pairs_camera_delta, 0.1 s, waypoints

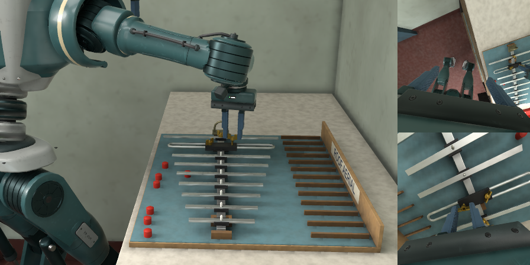R 89 3 1411, -1 94 34, -97 -9 21, 27. L -226 -315 1519, 0 94 34, 82 20 -54, 110. Base. Camera 564, 0 -94 -34

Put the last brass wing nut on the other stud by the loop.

R: position x=+0 y=+3 z=+1 rotation rx=+0.0 ry=+0.1 rz=+0.0 grip=-27 | L: position x=+0 y=+0 z=+0 | base forward=+0 left=+0 turn_left=+0.0
